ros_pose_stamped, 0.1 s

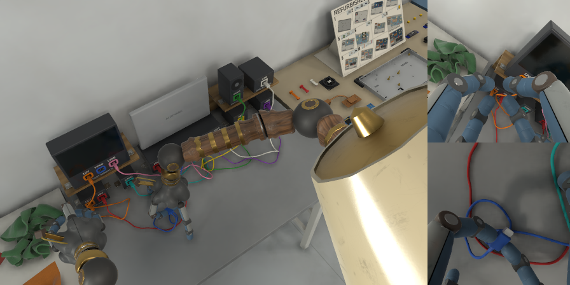R 686 93 29, -2 20 -98, 12 -97 -21, 16, tips 0 -17 164, 117 0 176, 0 19 163, -117 0 176. L 718 359 248, 90 6 -43, 43 -17 89, 25, tips 0 23 178, 22 0 179, 0 -22 179, -22 0 179. Base. Camera 86 239 1184, 52 -30 -80, -56 -83 -5
right_pose: {position: {x: 0.6859, y: 0.0927, z: 0.0292}, orientation: {x: -0.993, y: -0.060, z: 0.003, w: 0.103}}
right_gripper: {position: 0.0161}
right_thumb: {thumb_x: 0.0000, thumb_y: -0.0168, thumb_z: 0.1636}
right_index: {index_x: 0.1166, index_y: 0.0000, index_z: 0.1761}
right_middle: {middle_x: 0.0004, middle_y: 0.0189, middle_z: 0.1631}
right_ring: {ring_x: -0.1166, ring_y: -0.0002, ring_z: 0.1761}
left_pose: {position: {x: 0.7183, y: 0.3588, z: 0.2485}, orientation: {x: 0.634, y: 0.558, z: 0.425, w: 0.326}}
left_gripper: {position: 0.0249}
left_thumb: {thumb_x: 0.0000, thumb_y: 0.0226, thumb_z: 0.1785}
left_index: {index_x: 0.0220, index_y: -0.0001, index_z: 0.1787}
left_middle: {middle_x: 0.0000, middle_y: -0.0219, middle_z: 0.1787}
left_ring: {ring_x: -0.0218, ring_y: 0.0000, ring_z: 0.1788}
base: {forward: 0.0000, left: 0.0000, turn_left: 0.000}

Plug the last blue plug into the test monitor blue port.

right_pose: {position: {x: 0.6678, y: 0.0885, z: 0.0393}, orientation: {x: -0.993, y: -0.060, z: 0.004, w: 0.104}}
right_gripper: {position: 0.0017}
right_thumb: {thumb_x: 0.0000, thumb_y: -0.0097, thumb_z: 0.1589}
right_index: {index_x: 0.1161, index_y: 0.0000, index_z: 0.1763}
right_middle: {middle_x: 0.0004, middle_y: 0.0088, middle_z: 0.1569}
right_ring: {ring_x: -0.1161, ring_y: -0.0002, ring_z: 0.1763}
left_pose: {position: {x: 0.7183, y: 0.3587, z: 0.2486}, orientation: {x: 0.634, y: 0.558, z: 0.425, w: 0.326}}
left_gripper: {position: 0.0253}
left_thumb: {thumb_x: 0.0000, thumb_y: 0.0229, thumb_z: 0.1791}
left_index: {index_x: 0.0219, index_y: 0.0001, index_z: 0.1789}
left_middle: {middle_x: 0.0000, middle_y: -0.0223, middle_z: 0.1788}
left_ring: {ring_x: -0.0222, ring_y: 0.0000, ring_z: 0.1790}
base: {forward: 0.0000, left: -0.0001, turn_left: 0.000}
